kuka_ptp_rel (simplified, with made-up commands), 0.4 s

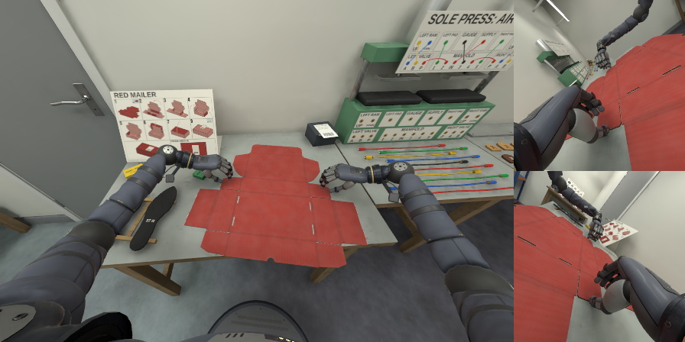R joints 36 39 -26 72 108 -77 -77, 567 -221 27, 9 45 -89, 16 87 46, 26, tips 14 24 125, 21 65 125, 4 66 125, -12 66 122, -28 68 109. L joints 39 38 -32 73 110 -72 -75, 572 182 26, 8 -46 -88, -14 87 -47, 26, tips 14 -24 125, 21 -66 125, 4 -65 126, -12 -66 122, -28 -68 109. Torso joints 630. Base. Head 6 46. Camera 129 8 543, 69 7 -72, 10 -99 0

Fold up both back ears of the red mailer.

R: PTP_REL {A1 0.18, A2 0.76, A3 0.39, A4 1.82, A5 0.15, A6 -0.12, A7 1.71}
R: GRIP(11.7)
R: SET_thumb({thumb_x 1.8, thumb_y 4.0, thumb_z -0.8})
L: PTP_REL {A1 0.32, A2 0.79, A3 0.34, A4 1.86, A5 0.05, A6 -0.10, A7 1.79}
L: GRIP(12.5)
L: SET_thumb({thumb_x 1.6, thumb_y -2.4, thumb_z -1.0})
